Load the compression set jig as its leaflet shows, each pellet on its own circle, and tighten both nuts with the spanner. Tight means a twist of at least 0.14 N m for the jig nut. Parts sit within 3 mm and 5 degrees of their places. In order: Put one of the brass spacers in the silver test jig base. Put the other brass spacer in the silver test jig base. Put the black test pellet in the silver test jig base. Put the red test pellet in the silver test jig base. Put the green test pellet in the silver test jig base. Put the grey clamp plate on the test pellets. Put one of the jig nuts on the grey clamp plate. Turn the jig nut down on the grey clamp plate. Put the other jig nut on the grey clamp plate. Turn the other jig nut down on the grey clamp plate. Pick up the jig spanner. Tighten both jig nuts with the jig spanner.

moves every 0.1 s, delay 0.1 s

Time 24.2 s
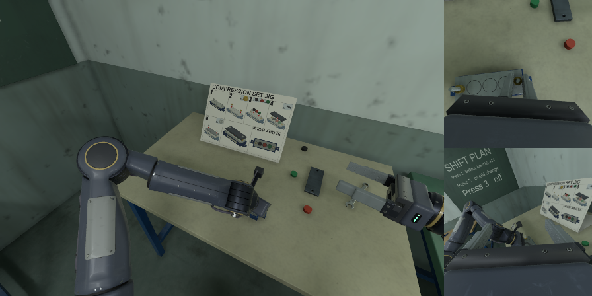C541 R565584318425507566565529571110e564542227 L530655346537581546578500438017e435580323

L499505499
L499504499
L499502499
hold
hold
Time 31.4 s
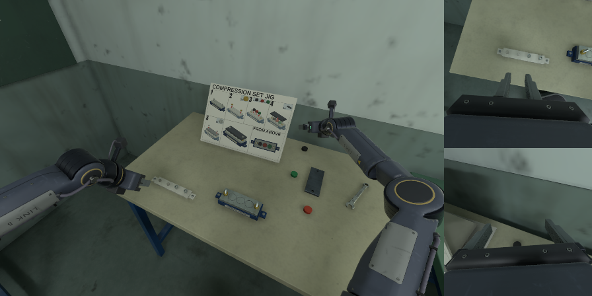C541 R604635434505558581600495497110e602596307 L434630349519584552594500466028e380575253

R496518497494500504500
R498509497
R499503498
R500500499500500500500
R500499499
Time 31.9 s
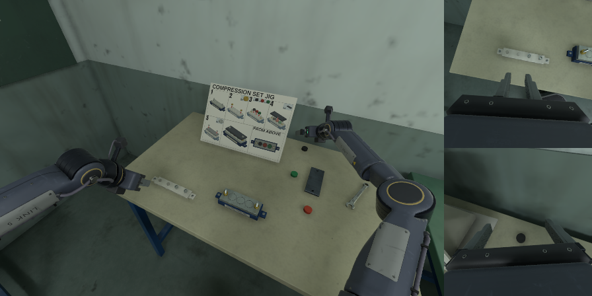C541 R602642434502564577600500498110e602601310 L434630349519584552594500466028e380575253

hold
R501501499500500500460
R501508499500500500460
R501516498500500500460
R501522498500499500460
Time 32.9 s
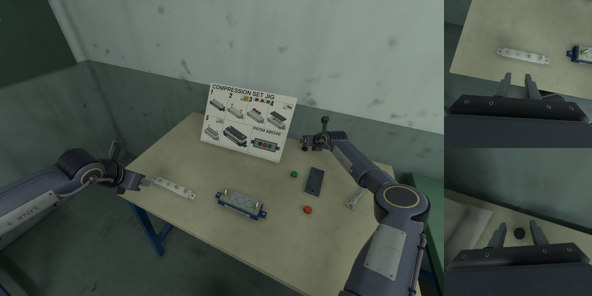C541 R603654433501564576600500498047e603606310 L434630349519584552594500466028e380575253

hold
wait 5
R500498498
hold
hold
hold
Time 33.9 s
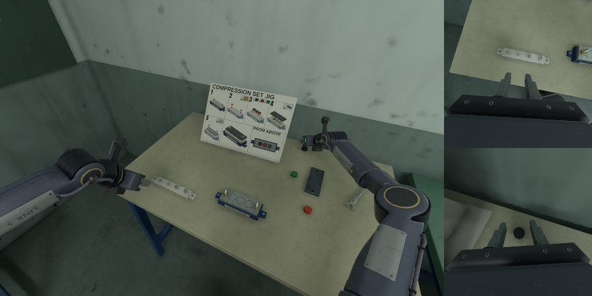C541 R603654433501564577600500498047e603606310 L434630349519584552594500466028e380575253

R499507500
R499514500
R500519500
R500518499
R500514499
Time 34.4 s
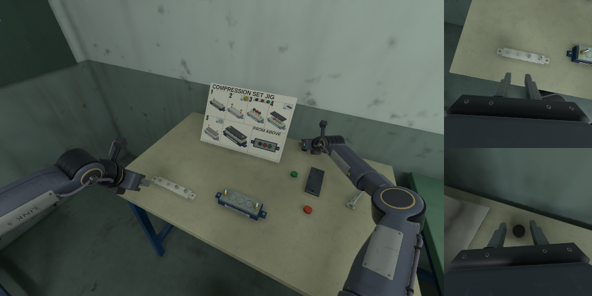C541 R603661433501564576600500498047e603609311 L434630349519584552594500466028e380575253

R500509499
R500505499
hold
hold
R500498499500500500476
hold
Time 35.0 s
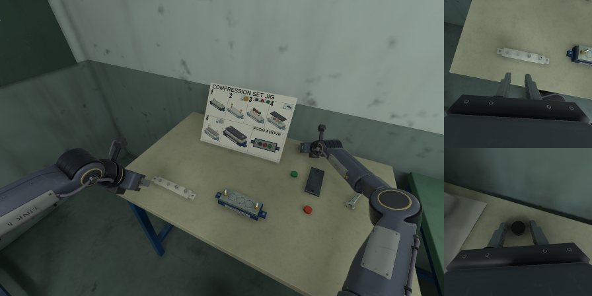C541 R603664433501564577600500498047e603612311 L434630349519584552594500466028e380575253

R500499499
hold
hold
hold
hold
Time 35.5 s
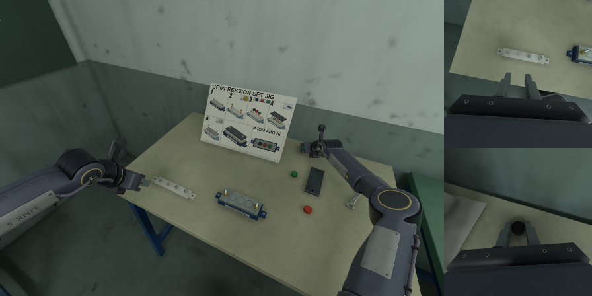C541 R603664433501564576600500498027e603612311 L434630349519584552594500466028e380575253

hold
R500486499
R498472498500499500500
R491459493500498500500
R483455486500497500500
R472464476500497500500
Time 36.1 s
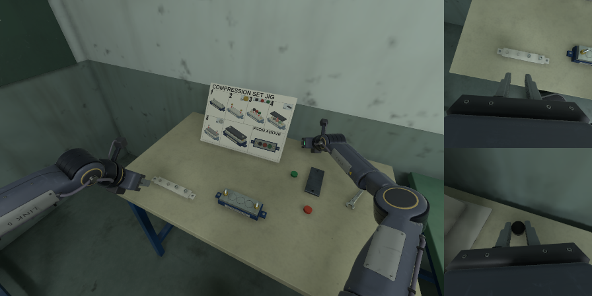C541 R601654432500564577600500500026e604606309 L434630349519584552594500466028e380575253

R462479468500497500500
R455491464500496500500
R455497463500496500500
R453500461500496501500
R454500462499496501500
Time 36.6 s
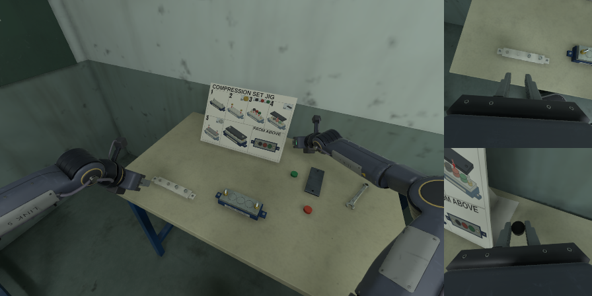C541 R582644417496564577600499506026e604585299 L434630349519584552594500466028e380575253

R453500462499495500500
R454500462499495500500
R455500463500496500500e490482491
R454500463500496500500
R453499462500496500500
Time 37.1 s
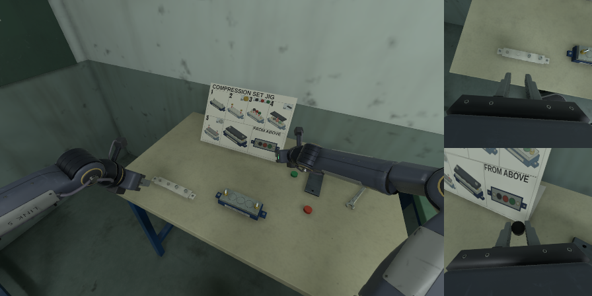C541 R558644397490564576599500513026e598570292 L434631349519584552594500466028e380575254

R454499462499496500500
R455500463499496501500
R455500464500496501500
R455499463500496500500
R455499463500496500500
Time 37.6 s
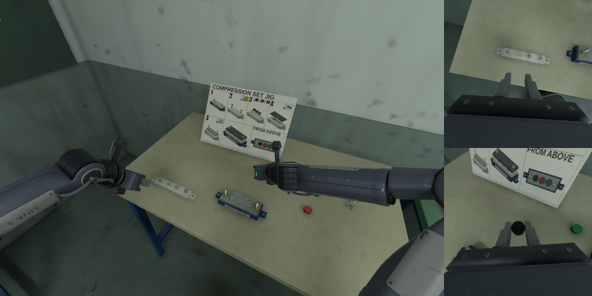C541 R536644379485564575598500520026e594565290 L434631349519584552594500466028e380575254

R455499463500497500500e487500512
R457501464500497500500
R464502469
R472504476500498500500
R486506488
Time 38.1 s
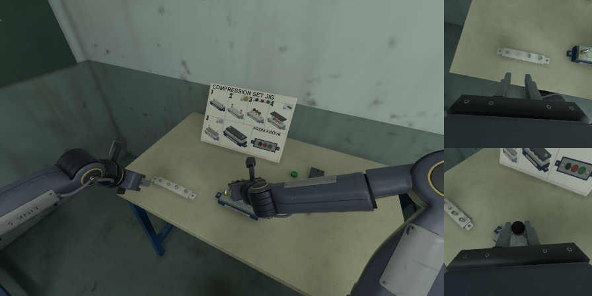C541 R513644361480564574597500526026e586565296 L434631350519584552594500466028e380575254

R496507496
R501504499
R501501499
hold
hold
hold
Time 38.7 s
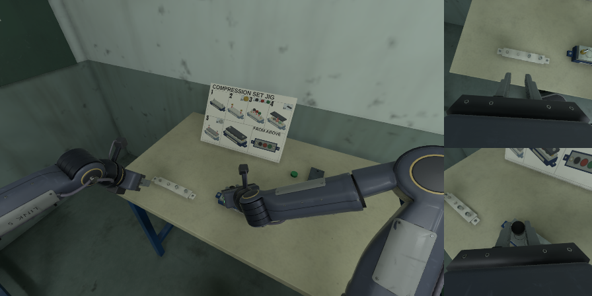C541 R508647356480564574596500527026e584566300 L434631350519584552594500466028e380575254

hold
R501500499
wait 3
R502506499
R502514500
R501518500
R500517499
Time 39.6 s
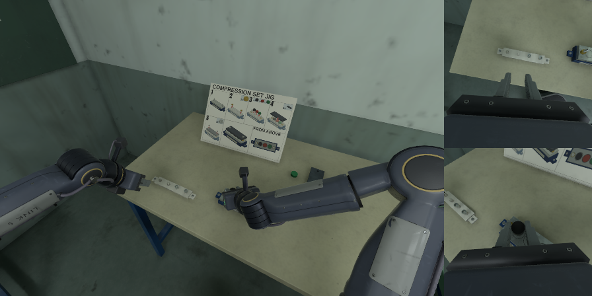C541 R508651356480564574596500527026e584568302 L434631350519584552594500466028e380575254

R501513498
R501509499
R501505499
hold
hold
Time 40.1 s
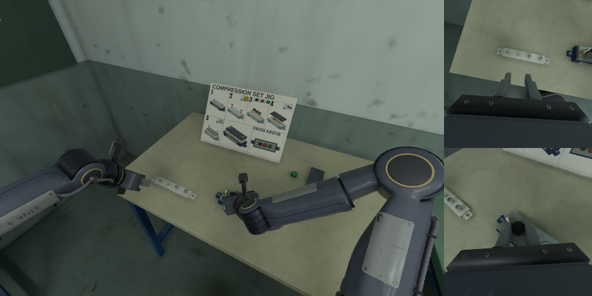C541 R508656356480564574596500527027e583573306 L434631349519584552594500466028e380575254

R501500499499500500511
hold
hold
hold
R500493499
R500483499
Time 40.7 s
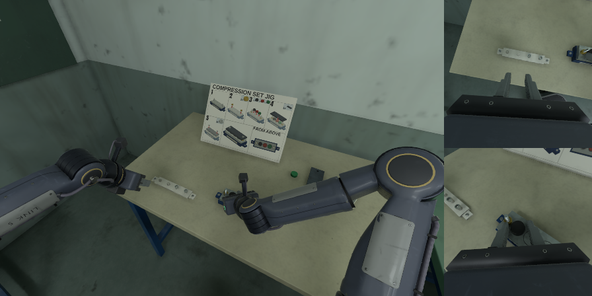C541 R508657356480565573596500527038e583573306 L434631349519584552594500466028e380575254

R507475499500500500510
R520471497499500500500
R535478495497500499500
R546488493495499499500
R552496492495499499500e518481448
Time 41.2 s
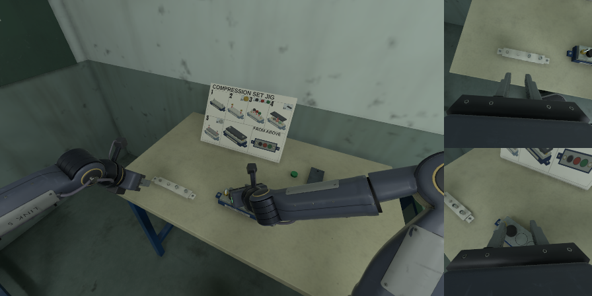C541 R516646355480566572596500527048e588562291 L434631349519584552594500466028e380576254

R554499492495500499500
R550500493494500498500
R549500493494499498500
R547500493495499498500e497490468
R545499494496500499500e507498475
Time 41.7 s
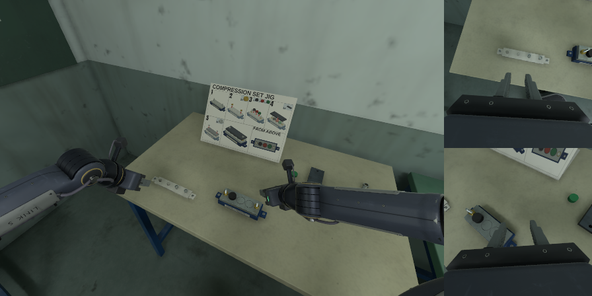C541 R542645352481574565596500528048e591552266 L434631350519584552594500466028e380576254

R543500494495500499500e516505479
R544501493495499498500e521510480
R548503492495499498500
R545510492495499498500
R538519493496499499500
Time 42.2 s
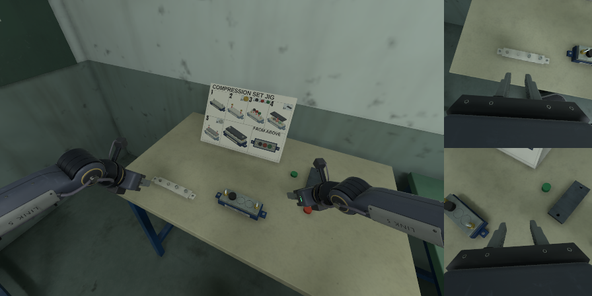C541 R566646349483579558596500528048e599555254 L434631350519584552594500466028e380576254

R524522496497499499500
R513519497498500499500
R504512498
hold
R500501499
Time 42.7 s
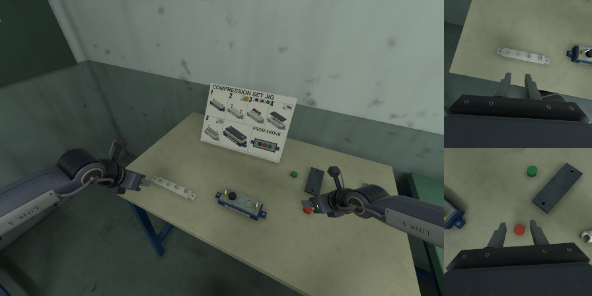C541 R577655347483582554596500529048e607562255 L434631350519584552594500466028e380575254

hold
hold
R501504499
R501511499
R501517498
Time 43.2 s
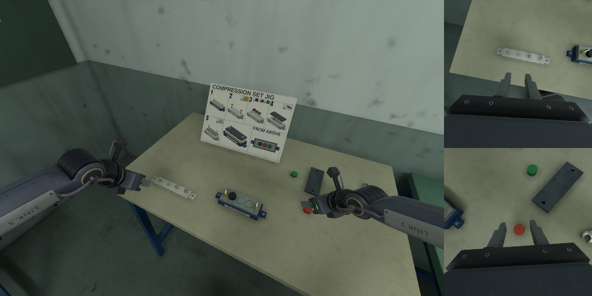C541 R577656348483583554596500529048e607562256 L434631350519584552594500466028e380575254

R501518498
R501516499
R500512499
R499507499
R500502498
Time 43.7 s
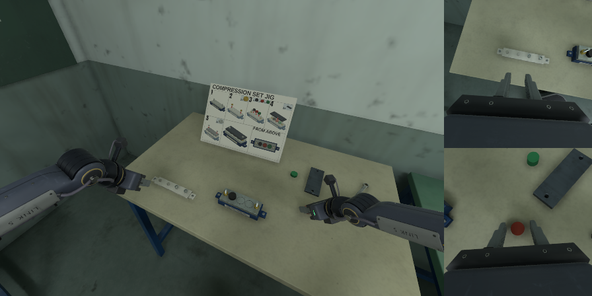C541 R578664347483582554596500529048e608564261 L434631350519584552594500466028e380575254

hold
R500499499500500500476
hold
hold
hold
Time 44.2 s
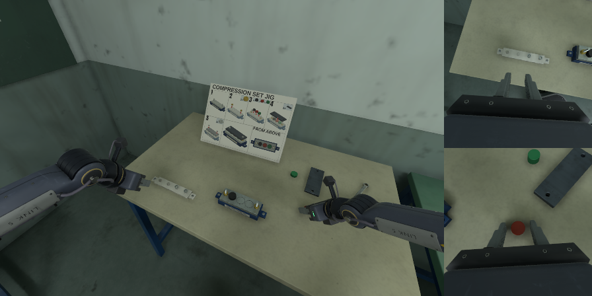C541 R578665347483583554596500529048e608564262 L434631350519584552594500466028e380575254

hold
hold
hold
hold
R501488499
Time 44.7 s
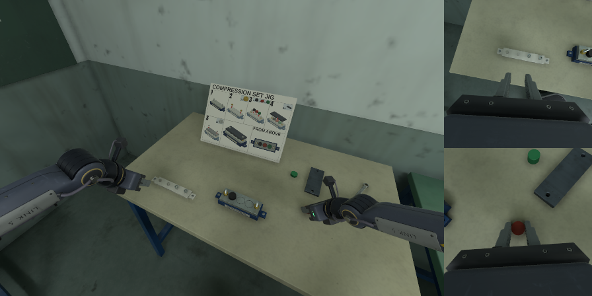C541 R578665347483583554596500529027e608564262 L434631350519584552594500466028e380575254

R499476499500498500500
R493464499500495499500
R484457501500492500500
R469463503500490500500
R456476504500489501500
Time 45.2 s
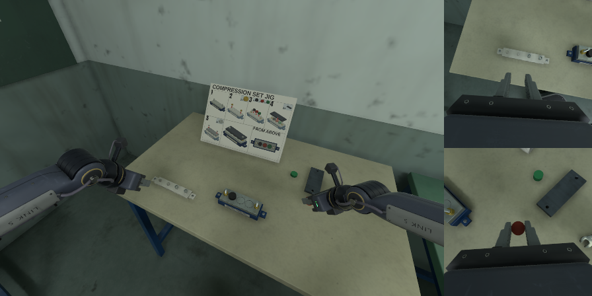C541 R573649348479583552593500537027e608562253 L434631350519584552594500466028e380576254

R448488504500489500500
R445495504500488500500
R445498504500488500500
R445499504500488501500
R445499504500488501500
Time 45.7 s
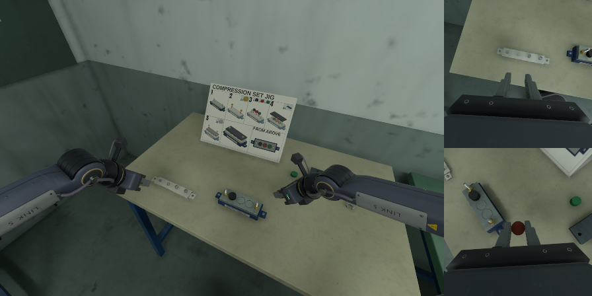C541 R545645350469583546583500556027e606562264 L434631350519584552594500466028e380575254

R447499503500489501500
R448499503500490500500
R454500503501492500500
R465503502501494500500
R477505501
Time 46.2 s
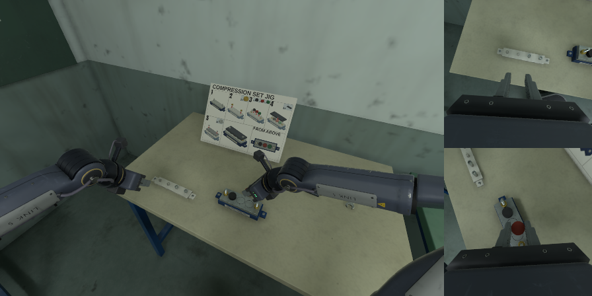C541 R519645352461583540572500570027e600565283 L434631350519584552594500466028e380575254

R490505500500499501500
R497504499500499501500
R501503498
R501501499
hold
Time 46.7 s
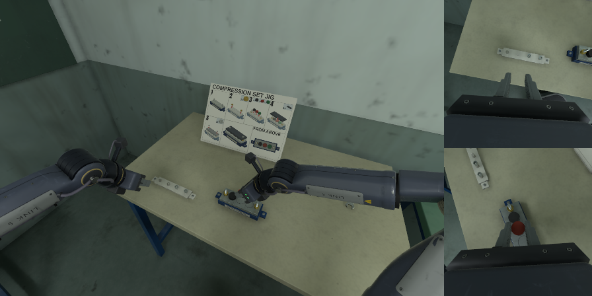C541 R515648352460583539570501571027e597567289 L434631349519584552594500466028e380575254

hold
R500506499
R501514498
R500518498
R501518499
R501514499
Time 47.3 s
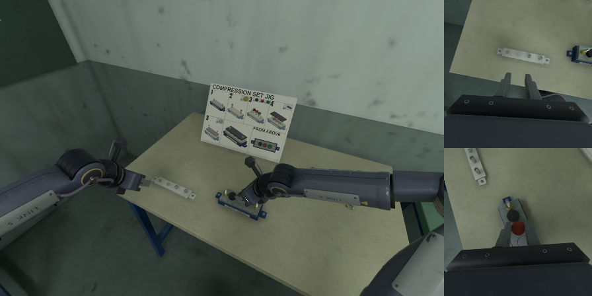C541 R515653352460583539570501571027e596568291 L434631350519584552594500466028e380575254

R501509499
R500504499
hold
hold
R500500499500500500511
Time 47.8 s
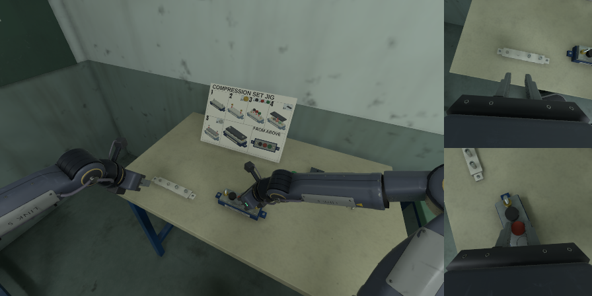C541 R515657352460582540570500571027e595569293 L434631350519584552594500466028e380575254

hold
hold
hold
R500497499
R501488499
R503478501500500500510
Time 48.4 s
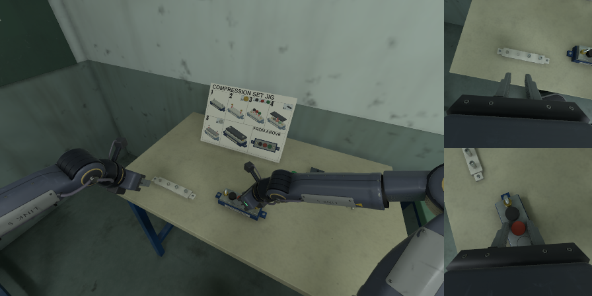C541 R515657352460583539570500571038e595569293 L434631349519584552594500466028e380575254

R513472507500502500500
R525473514500504500500
R537482522501506500500
R543493526501507500500
R547499528500508501500
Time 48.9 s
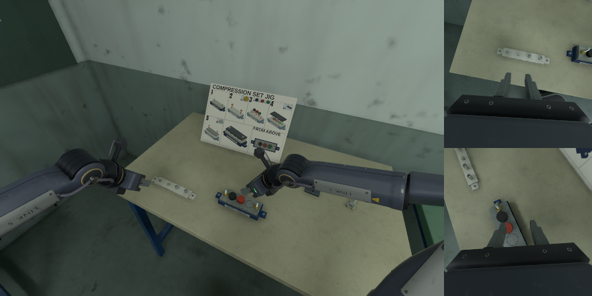C541 R524646358462582542574500567048e601568285 L434631350519584552594500466028e380576254

R547499528501508501500
R547499528501509500500
R546499528501509500500
R547499528501509500500
R548500528501509500500
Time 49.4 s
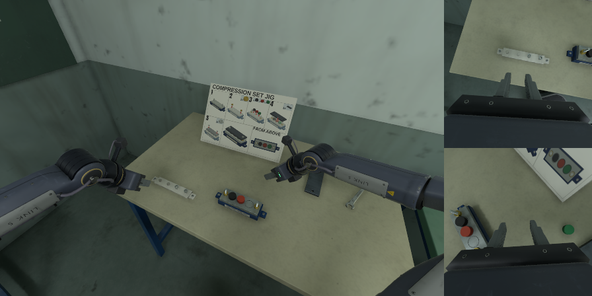C541 R548645373468582548583500556048e608574283 L434631350519584552594500466028e380576254

R546501527501508500500
R545504527501508500500
R539512523501507500500
R531520518501506500500
R519522510501504500500
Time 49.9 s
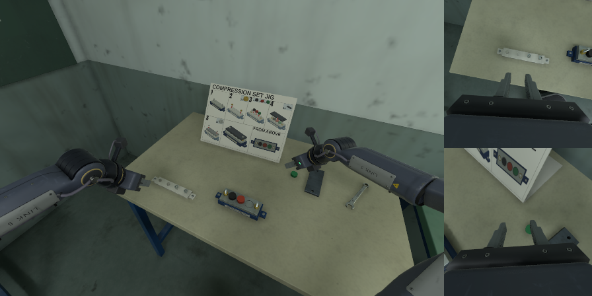C541 R572648388474581553590500543048e613582285 L434631349519584552594500466028e380576254

R508517504501503500500
R501509500
hold
hold
hold
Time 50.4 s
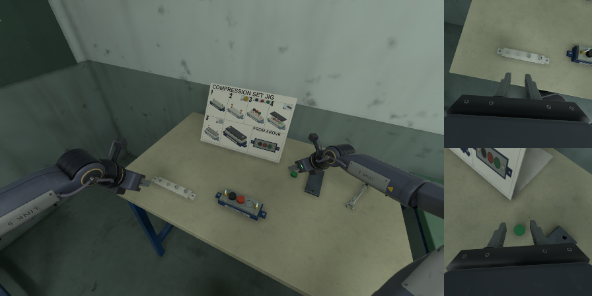C541 R577655391477580555592500539048e614586287 L434631349519584552594500466028e380575254

hold
hold
R499499499
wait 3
R501506499
R502514499
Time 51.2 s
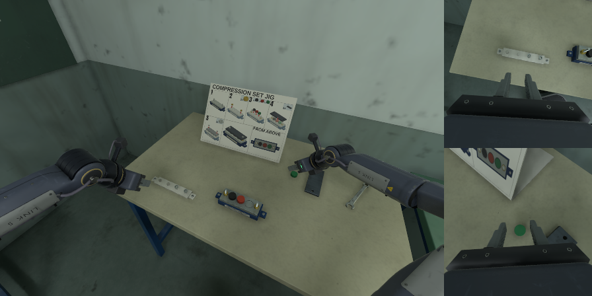C541 R576655391477580555592500539048e614586287 L434631349519584552594500466028e380575254

R502518499
R501518499
R500515499
R500509499
R500504499
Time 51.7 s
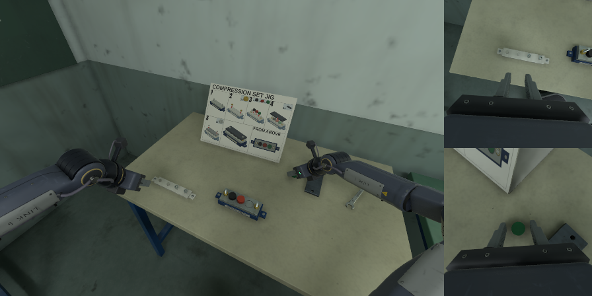C541 R577664391477580555592500539048e615590289 L434631349519584552594500466028e380575254

hold
hold
R500499499500500500476
hold
hold
hold
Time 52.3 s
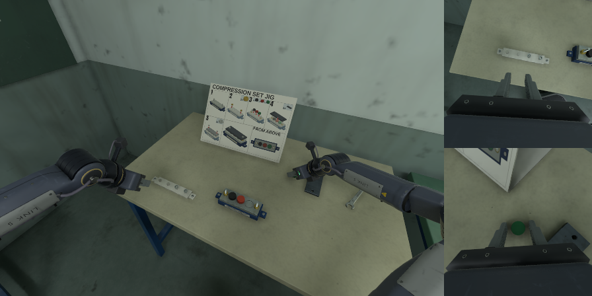C541 R577665391477581555592500539036e615590289 L434631349519584552594500466028e380575254

hold
hold
hold
R500499499500500500496
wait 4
R499487499500499500500
R498474498500498500500
R493461494500495500500
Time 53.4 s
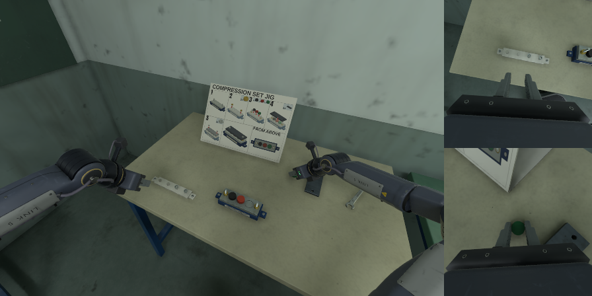C541 R577663391476581554592500539026e615590289 L434631349519584552594500466028e380575253

R485456488500493500500
R472464478500491500500
R462477470500489500500
R457490467500489500500
R454496465500488500500
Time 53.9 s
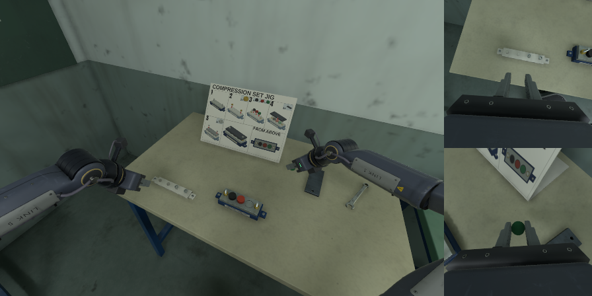C541 R566646382470581551586500551026e614581282 L434631349519584552594500466028e380575254

R453499464500488500500
R454499464500488500500
R454499464499489501500
R455499465500489501500
R455500464500490500500
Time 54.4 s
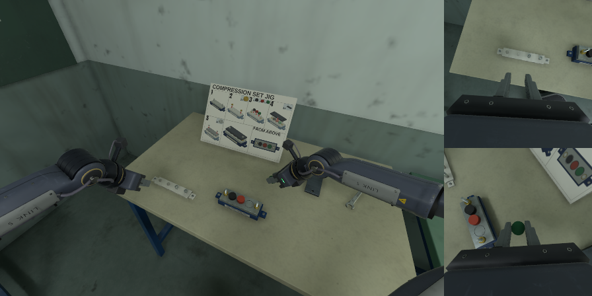C541 R544645366461581544575499567026e611575279 L434631350519584552594500466028e380575254

R459500467500491500500
R468502474499493500500
R478504482500495501500
R488506490
R496506496
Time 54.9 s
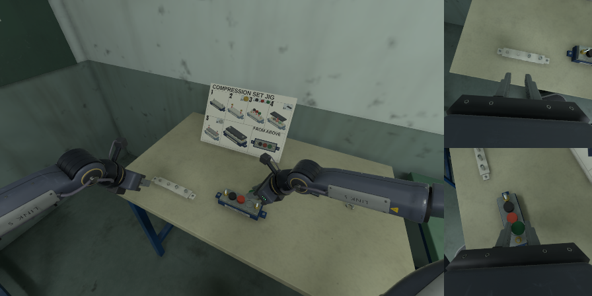C541 R523646349454581537563500578026e606570281 L434631350519584552594500466028e380575254

hold
hold
hold
R501507499
R501514499
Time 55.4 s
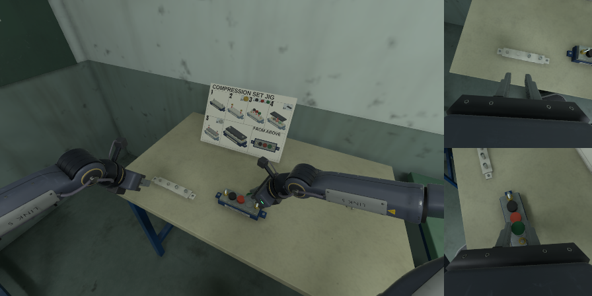C541 R522648348453580537562500578026e606570282 L434631350519584552594500466028e380575254

R500518499
R500517499
R500514499
R501509499
hold
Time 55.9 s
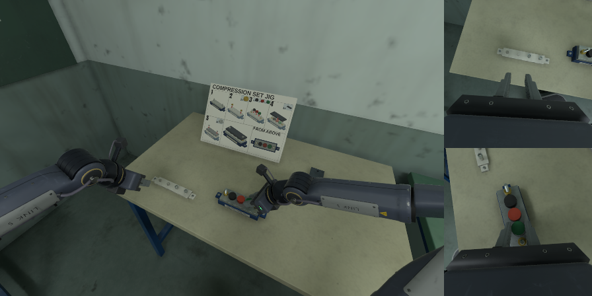C541 R522656348453580537562500578026e605572285 L434631350519584552594500466028e380575254

hold
R500500499
hold
R500500499500500500511
hold
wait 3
